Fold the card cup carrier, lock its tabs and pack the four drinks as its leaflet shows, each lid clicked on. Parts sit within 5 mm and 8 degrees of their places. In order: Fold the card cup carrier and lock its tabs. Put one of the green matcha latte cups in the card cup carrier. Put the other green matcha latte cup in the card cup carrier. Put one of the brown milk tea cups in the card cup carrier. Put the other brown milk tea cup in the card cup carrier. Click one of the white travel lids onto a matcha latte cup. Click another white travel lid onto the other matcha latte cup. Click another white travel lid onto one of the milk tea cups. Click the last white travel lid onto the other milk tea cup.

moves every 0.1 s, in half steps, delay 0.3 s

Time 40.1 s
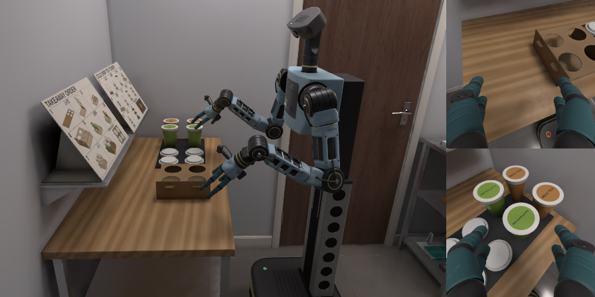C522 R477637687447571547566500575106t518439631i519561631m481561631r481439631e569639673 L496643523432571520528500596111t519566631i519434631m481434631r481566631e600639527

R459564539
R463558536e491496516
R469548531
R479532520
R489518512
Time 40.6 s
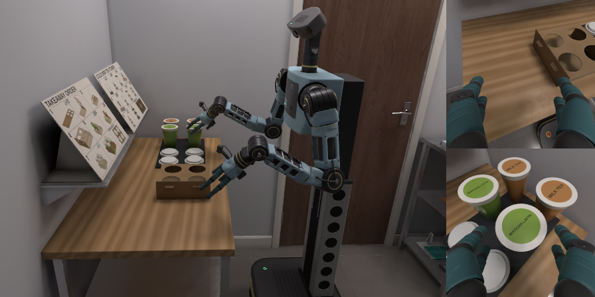C522 R469648693448571547566499575106t518439631i519561631m481561631r481439631e568639674 L496643523432571520528500596111t519566631i519434631m481434631r481566631e600639527

hold
hold
hold
hold
Rt500512500i500488500m500488500r500512500
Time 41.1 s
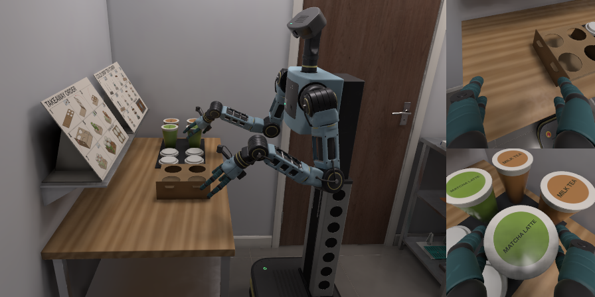C522 R465655697447571547566500575106t518439631i519561631m481561631r481439631e567638676 L496643523432571520528500596111t519566631i519434631m481434631r481566631e600639527

hold
Rt500512500i500488500m500489500r500511500
Rt500504500i500501500m500490500r500510500
R503498499t500506501i500490501m500492501r500509501
Rt500520499i500467498m500471498r500529498
Rt500533496i500446490m500454490r500546490
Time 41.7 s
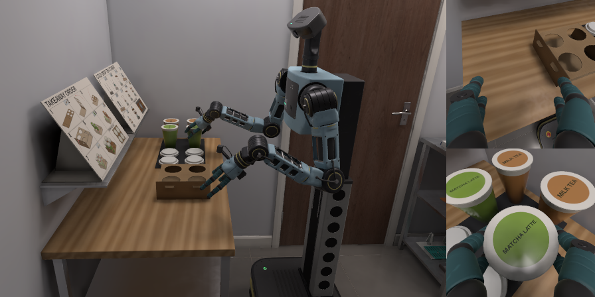C522 R465655698447571547566500575085t518450631i519552631m481551631r481450631e567638676 L496643523432571520528500596111t519566631i519434631m481434631r481566631e600639527

Rt500536493i500444485m500451485r500548485
R503482499t500531495i500450489m500456488r500543488
R503454499501498503500t500525498i500459494m500465493r500535493
R501424489501494503500t500518500i500469498m500475497r500525497
R500400472502488501500t500513501i500477500m500483499r500517499
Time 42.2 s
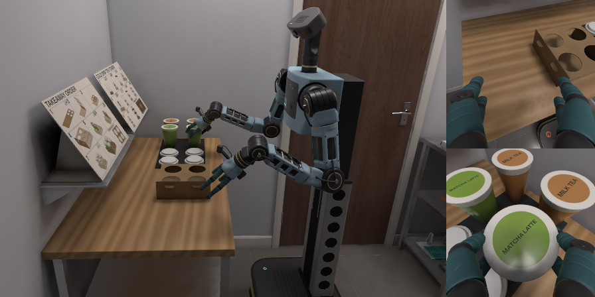C522 R465655698447571547566500575075t518456630i519547631m481541632r481460632e567638676 L496643523432571520528500596111t519566631i519434631m481434631r481566631e600639527

R497398441500480500500t501511501i500482501m500487500r500513500e465490501
R494414406500468500500i500481501e471492495
R491438379500458500500t500519500i500471499m500477498r500524497e478496490
R489460362500450500500t500524498i500461495m500468494r500532494e485498482
R488474355500446500500t500526498i500458494m500465493r500535493e486500480
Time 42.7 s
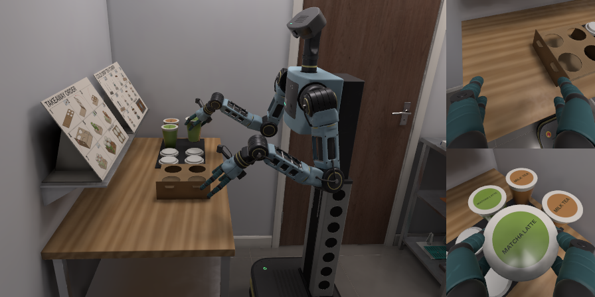C522 R464643694445571544562500578078t518453631i519548631m481542632r481458632e564637676 L496643523432571520528500596111t519566631i519434631m481434631r481566631e600639527

R489482351500446500500i500459494m500466493r500534493e485500478
R487486350499444502500t500522499i500464496m500471495r500529495e483498477
R486488347499444502500t500519499i500468497m500475496r500525496e478496474
R488490348497444501500t500517500i500471499m500478498r500522497e476494473
R488494348498444499500t500516500i500473499m500480498r500520498e473494471
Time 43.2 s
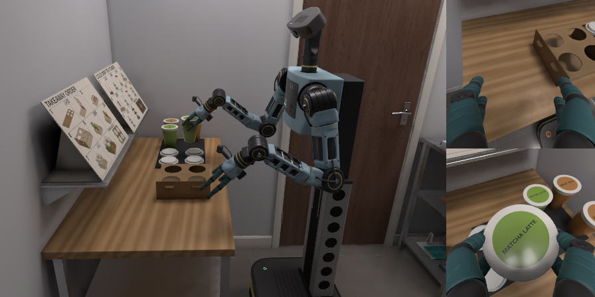C522 R461634666433571524532499595076t518455631i519547631m481541632r481459632e560637673 L496643523432571520528500596111t519566631i519434631m481434631r481566631e600639527

R487494350500444500500t500515500i500475499m500481498r500519498e468492468
R487496350500444500500t500516500i500474499m500480498r500520498e465490468
R487496350499444502500t500517500i500472499m500479498r500522498e463486465
R487498350497444501500e461482464
R487498350497444501500m500478498e458480460
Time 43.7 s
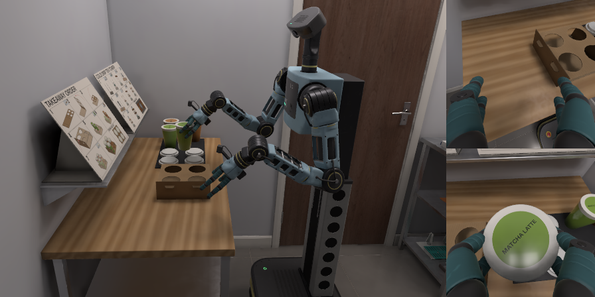C522 R458634637430571498497499600077t518454631i519548631m481542632r481459632e556636667 L496643523432571520528500596111t519566631i519434631m481434631r481566631e600639527

R487500350497444501500t501518500i500471499r500523497e455476458
R487498350497444501500i500470498m500477497r500524497
R486498351497444501500
R486498351499444502500
R487498354499446502500
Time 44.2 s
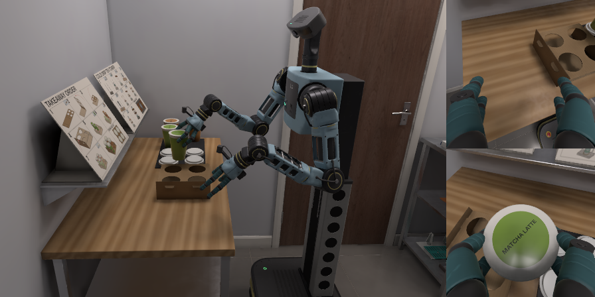C522 R455634607435571473461499592077t518454631i519548631m481542632r481459632e548632660 L496643522432571520528500596111t519566631i519434631m481434631r481566631e600639527

R489496370499450502500
R493496392497460501500
R497496425497472501500i500471499m500478498r500523497
R499496453497482501500
R502494476
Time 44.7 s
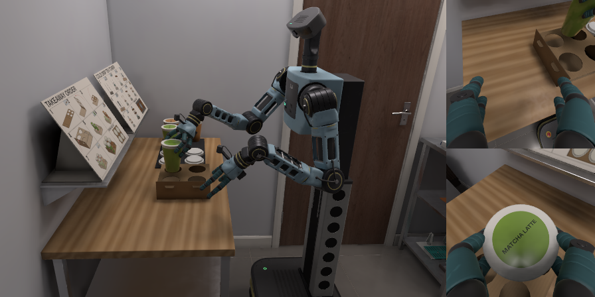C522 R452635579448571453432499573077t519454631i519548631m481542632r481459632e538625649 L496643522432571520528500596111t519566631i519434631m481434631r481566631e600639527

hold
hold
R503496499500498500500
hold
hold
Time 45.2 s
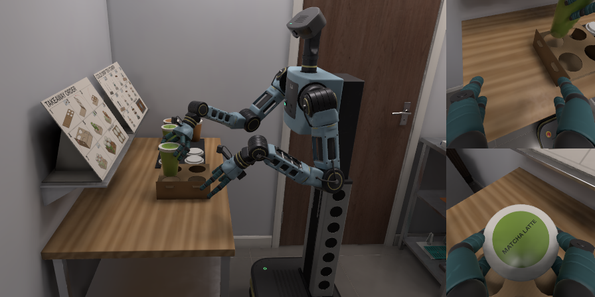C522 R451635571453571447425500566077t519454631i519548631m481542632r481459632e535620645 L496643522432571520528500596111t519566631i519434631m481434631r481566631e600639527

hold
hold
hold
R504496505
hold
hold
R504496505
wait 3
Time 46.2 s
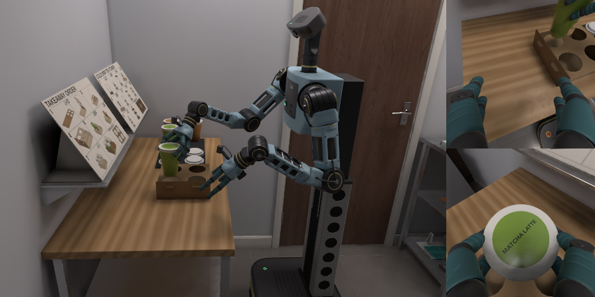C522 R451635571454571447425500566077t519454631i519548631m481542632r481459632e535620644 L496643522432571520528500596111t519566631i519434631m481434631r481566631e600639527

R502518504
R502542504503500499500
R504566505
R502576504
R504578505
R504576505
R505562503
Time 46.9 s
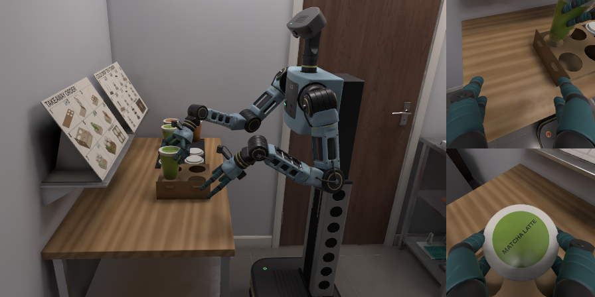C522 R451640571454572448425500566077t519454631i519548631m481542632r481459632e536621645 L496643522432571520528500596111t519566631i519434631m481434631r481566631e600639527

R503546502
R503528502
hold
hold
hold
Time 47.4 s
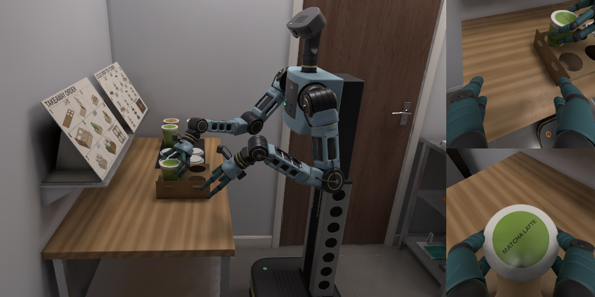C522 R451655571454572448424499566077t519454631i519548631m481542632r481459632e539624645 L496643522432571520528500596111t519566631i519434631m481434631r481566631e600639527

R502498504
hold
R502500504t500513501i500478500m500483499r500517499
R502498504t500504501i500493501m500494500r500506500e494496506
R502496504t500499500i500501500m500501500r500499500
R502494504t500498500i500503500m500503500r500497500
R502494504t500496500i500504500m500505500r500495500
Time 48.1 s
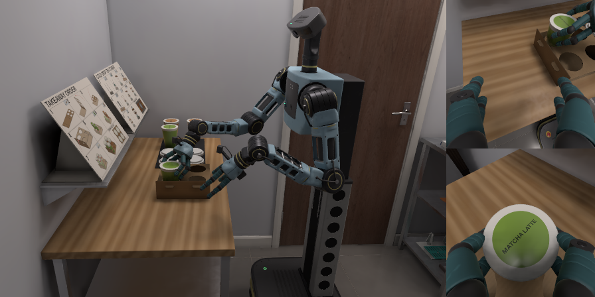C522 R451656571454572448424499566078t519454631i519548631m481542632r481459632e539624645 L496643522432571520528500596111t519566631i519434631m481434631r481566631e600639527

R504492505t500486500i500514500m500518499r500481499
R507488508t500485499i500516499r500483499
R517472519t500490500i500510500m500512499
R526452531t500499500i500499500
R540430543
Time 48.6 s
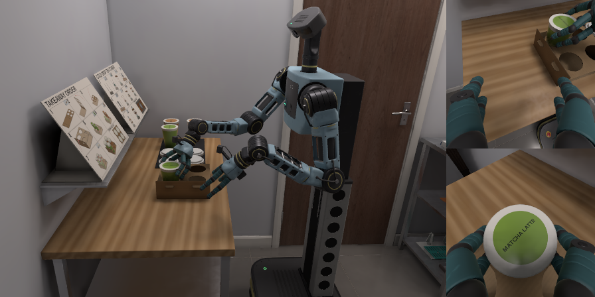C522 R451655571454572448425499566100t519442631i519559631m481553632r481447632e538624646 L496643522432571520528500596111t519566631i519434631m481434631r481566631e600639527

R546418556500502500500
R542416575500510500500t500501500
R532426592500520500500
R516446606500534500500
R500466613500544500500
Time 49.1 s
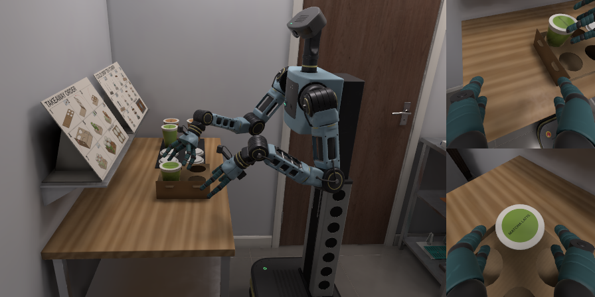C522 R457645578453572448425499566107t519438631i519561631m481560632r481439631e541627651 L496643522432571520528500596111t519566631i519434631m481434631r481566631e600639527

R491482617500550500500
R485488618500552500500e521514532
R483490619500554500500e517512531
R483492619502554501500
R483492619502554501500
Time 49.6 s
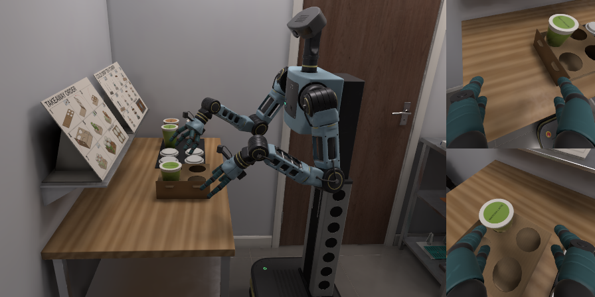C522 R458636599442571460443499582106t519439631i519561631m481560632r481439631e546631659 L496643522432571520528500596111t519566631i519434631m481434631r481566631e600639527

R483492619502554501500
R482492621500554500500
R480494620500554500500
R480496620500554500500e499498513
R481496618502556501500e497496514
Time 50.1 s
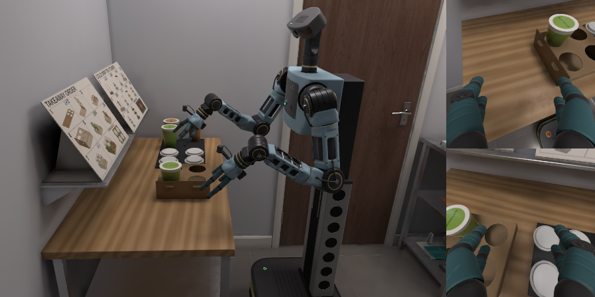C522 R454634622432571482474499597106t519439631i519561631m481560631r481439631e550633664 L496643522432571520528500596111t519566631i519434631m481434631r481566631e600639527

R481498618502556501500
R483498619502556501500
R480500620500554500500
R481502618500554500500
R480504620500554500500e479488509
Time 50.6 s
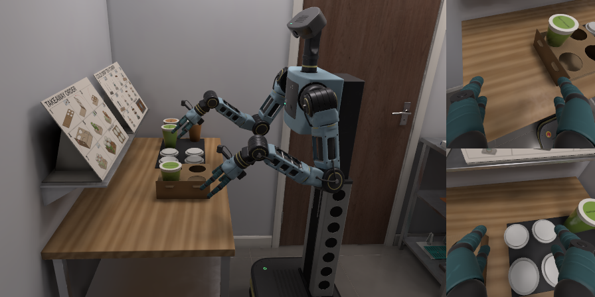C522 R450634645430571507510500600106t519439631i519561631m481560631r481439631e550633666 L496643522432571520528500596111t519566631i519434631m481434631r481566631e600639527

R481506618501554503500e475484511
R482508616501554503500
R483508610502552501500
R485508595502544501500
R488506574502534501500
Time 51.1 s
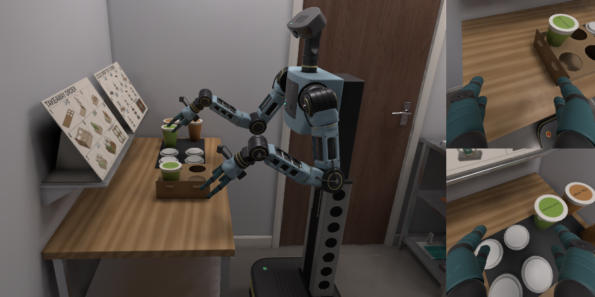C522 R446635668437571530543500590106t519439631i519561631m481560632r481439631e547631668 L496643522432571520528500596111t519566631i519434631m481434631r481566631e600639527

R493504549500522500500
R498500529500514500500
R501500514
R500500507
hold
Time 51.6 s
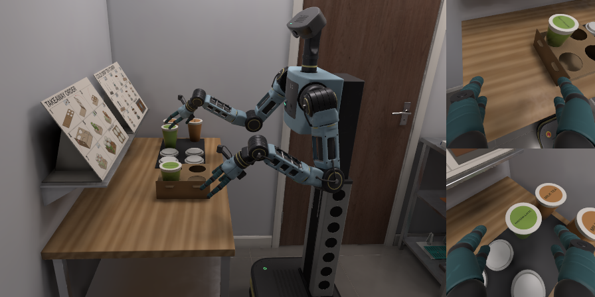C522 R443636683446571545564500577106t519439631i519561631m481560632r481439631e542628669 L496643523432571520528500596111t519566631i519434631m481434631r481566631e600639527

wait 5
R503500499
hold
hold
R492516509
R480534519
R470552529
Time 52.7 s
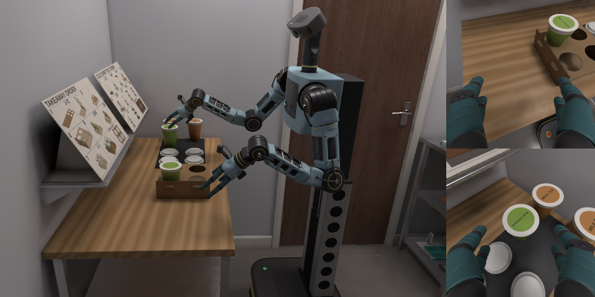C522 R443636685447571546566500575106t519439631i519561631m481560632r481439631e542628669 L496643523432571520528500596111t519566631i519434631m481434631r481566631e600639527

R464560535
R460564537
R460564537
R464560535
R470550532
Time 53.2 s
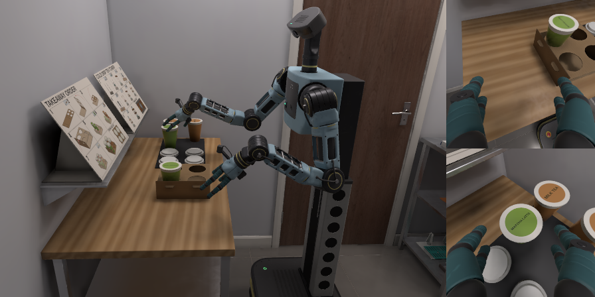C522 R438643688447571547566500575106t519439631i519561631m481560631r481439631e540627669 L496643523432571520528500596111t519566631i519434631m481434631r481566631e600639527

R481534521
hold
hold
hold
hold
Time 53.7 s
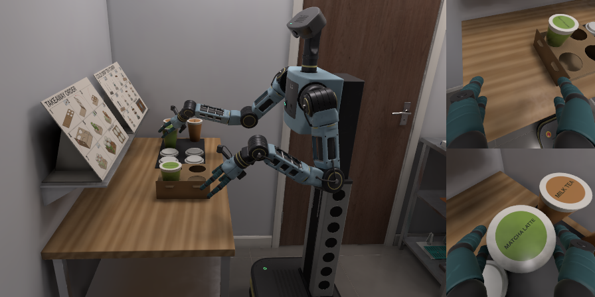C522 R431654694447571547566500575106t519439631i519561631m481560631r481439631e537624670 L496643523432571520528500596111t519566631i519434631m481434631r481566631e600639527

hold
Rt500512500i500488500m500489500r500511500
hold
Rt500512500i500489500m500490500r500511500
Ri500502500m500490500r500510500
Rt500506501i500490501m500492501r500508501
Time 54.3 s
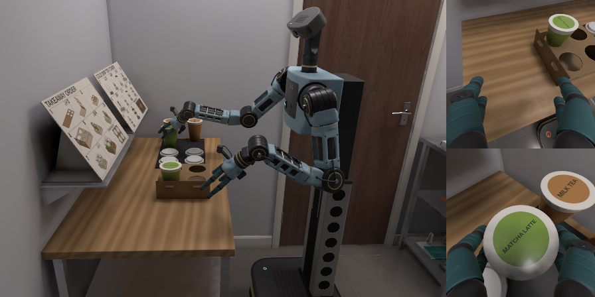C522 R431655695447571546566500575094t519445631i519556632m481556632r481444632e537623670 L496643523432571520528500596111t519566631i519434631m481434631r481566631e600639527

Rt500520500i500467499m500471499r500529499
Rt500532496i500446489m500454490r500546490
Rt500536494i500444485m500452486r500547486
R503482499i500447486e498496508
R501454498t500529496i500454490m500460490r500540490
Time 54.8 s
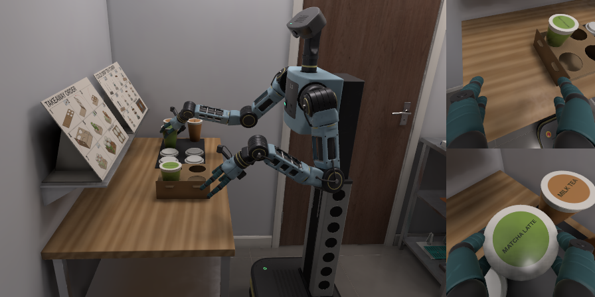C522 R431655695447571546566500575079t519453631i519548632m481542633r481459632e537623670 L496643523432571520528500596111t519566631i519434631m481434631r481566631e600639527

R506422490501496503500t500524498i500462495m500468494r500532494
R513398473501490503500t500519499i500468497m500474496r500526496
R527396444502478501500t500517501i500473499m500478498r500521498
R539414412500466500500t500515500i500475499m500481498r500519498
R549440385500458500500t500515501i500476500m500483499r500518499e536530493
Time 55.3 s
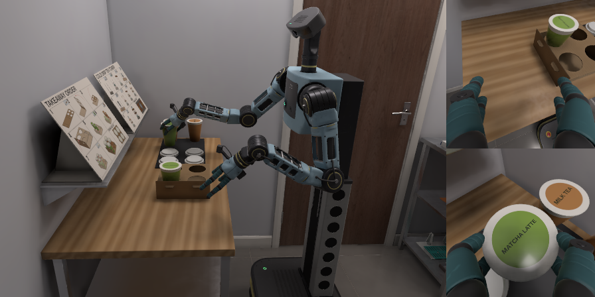C522 R431649694446571546565500576076t519454630i519546631m481541632r481459632e536623671 L496643523432571520528500596111t519566631i519434631m481434631r481566631e600639527

R555460368500452500500t500519500i500470498m500477497r500524497
R559474361500448500500t500521499i500467497m500474496r500527496
R561482357500446500500t500523499i500464496m500471495r500530495
R562488356500444500500e540528486
R560490355500444500500t500521499i500466496m500472496r500528496e535524488
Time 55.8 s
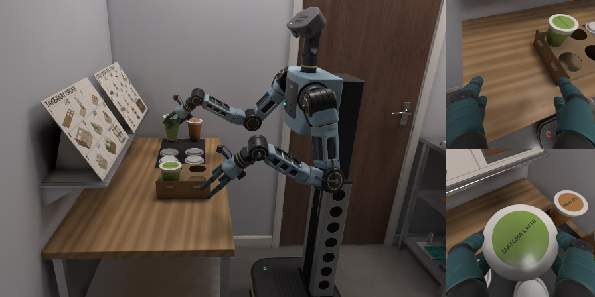C522 R438635676437570532546500589077t518454631i519547631m481541632r481458632e541627670 L496643523432571520528500596111t519566631i519434631m481434631r481566631e600639527

R560492355500444500500t500520500i500468497m500474497r500526497e530518487
R560494355498444499500t500519500i500469498m500476497r500524497e527516485
R562496356498444499500i500470498m500477497e523512483
R562498356498444499500i500471498r500523497e517510482
R559498356500446500500i500470498m500476497r500524497e514508480
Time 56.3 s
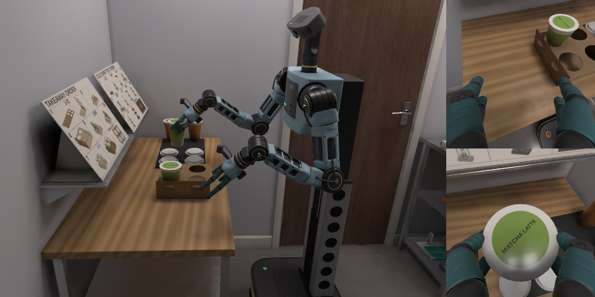C522 R449633648429570508511500599077t518454631i519547631m481541632r481459632e549633668 L496643523432571520528500596111t519566631i519434631m481434631r481566631e600639527

R559500356500446500500e507506479
R559500356500444500500
R560500355498444499500
R559500356498444499500
R559500356498444499500
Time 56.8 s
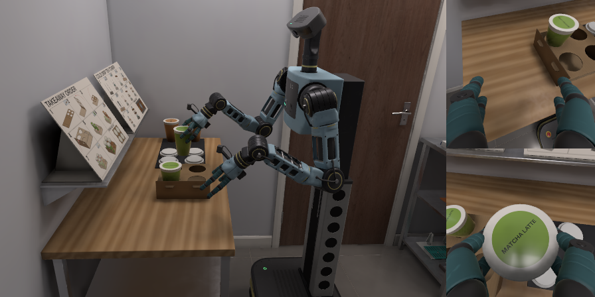C522 R460634620431570483475499597077t518454631i519547631m481541632r481459632e553635664 L496643522432571520528500596111t519566631i519434631m481434631r481566631e600639527

R559498356498444499500
R558498358498444499500e481490464
R554498374497450501500e480488466
R545498397497460501500e484488472
R533498427497470501500
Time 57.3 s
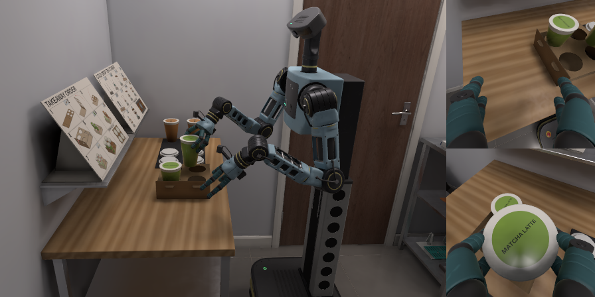C522 R471635592442571460443499582077t518454631i519547631m481541632r481459632e552635658 L496643522432571520528500596111t519566631i519434631m481434631r481566631e600639527

R521496455
R513496477
R508496491500494500500
hold
hold
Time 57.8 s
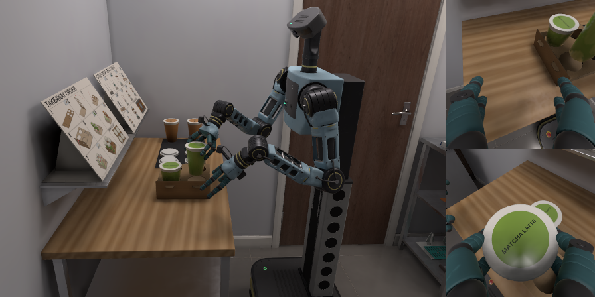C522 R478635574452571448426500567077t518454631i519547631m481541632r481459632e550633653 L496643522432571520528500596111t519566631i519434631m481434631r481566631e600639527

hold
hold
R504520500
R503544499
R503568499
R503578499
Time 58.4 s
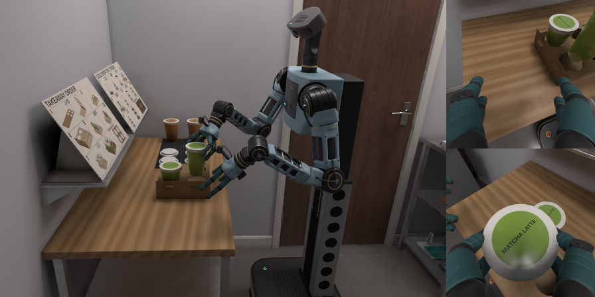C522 R478635573454571447425500566077t518454631i519547631m481541632r481459632e549632652 L496643522432571520528500596111t519566631i519434631m481434631r481566631e600639527

R503582502
R505580503
R505566503
R505550503
R502530504i499469498m499476497r499524497
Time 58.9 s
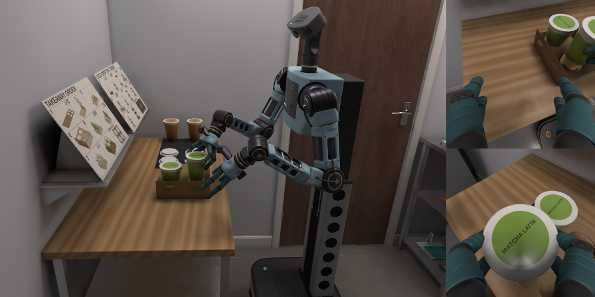C522 R478645573454571447424500566077t518454631i519547631m481541632r481459632e553635654 L496643522432571520528500596111t519566631i519434631m481434631r481566631e600639527

Ri499469498m499476497r499524497
R502504504t501520500i499469498m499476497r499524497
Ri499470498m499476497r499524497
Ri499470498m499476497r499524497
Rt500519500i499470498m499476497r499524497
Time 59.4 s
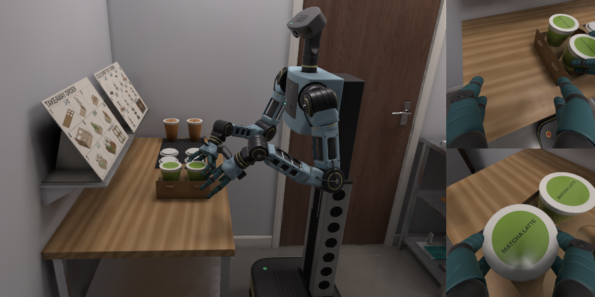C522 R478656573454571447424500566077t518454631i519547631m481541632r481459632e556636655 L496643522432571520528500596111t519566631i519434631m481434631r481566631e600639527

Rt500514500i499477499m499482498r499518498
Rt500505501i500492501m500494500r500506500
R502500501t500499500i500501500m500501500r500499500
R502500504t500497500i500503500m500503500r500497500
R504498505t500496500i500504500m500505500r500495500
R506494506t500486500i500514500m500518499r500482499
R507488508t499485499i500516499
R517470519500500500500t499490500i500510500
R526450531t500499500i500501500m500505499r500495499
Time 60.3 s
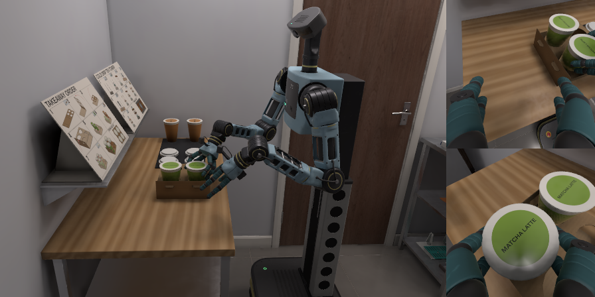C522 R478657573454571447424500566085t519449631i519551631m481544632r481456632e556636655 L496643522432571520528500596111t519566631i519434631m481434631r481566631e600639527

R539428545e507504532
R544416560500502500500e508504539
R537416581500510500500t500501500i500498500
R522426602500520500500i500499500
R501446623500532500500
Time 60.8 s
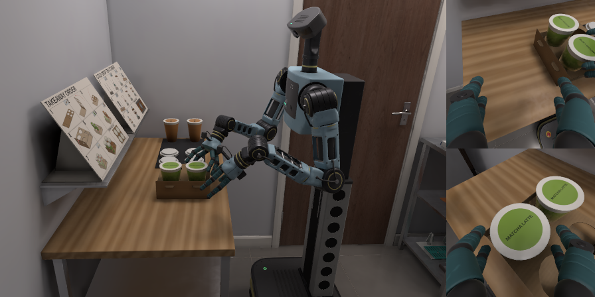C522 R481650577454571447425500566109t519438631i519563631m481560631r481439631e558637658 L496643522432571520528500596111t519566631i519434631m481434631r481566631e600639527

R482466637501542498500
R468480645501550498500
R464486648500552500500e524500543
R463488649502554501500
R462488651502554501500
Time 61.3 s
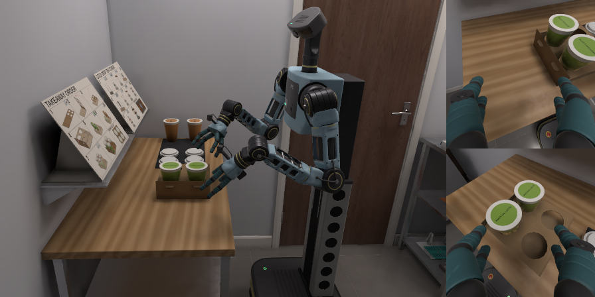C522 R484637596447571453434500575106t519439631i519561631m481561631r481439631e561638667 L496643522432571520528500596111t519566631i519434631m481434631r481566631e600639527

R464490652502554501500
R467490654502554501500
R472492654502556501500e516496528
R475494656502556501500e515496527
R482496656502556501500e513496526
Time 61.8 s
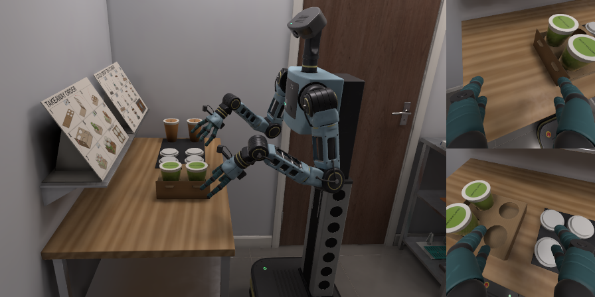C522 R477635624434571474463500593106t519439631i519561631m481561631r481439631e566638674 L496643522432571520528500596111t519566631i519434631m481434631r481566631e600639527

R487498656500556500500e513496521
R493500657500556500500e512496519
R498502658502556501500e511496518
R502502658502556501500e511496518
R507504656503556499500
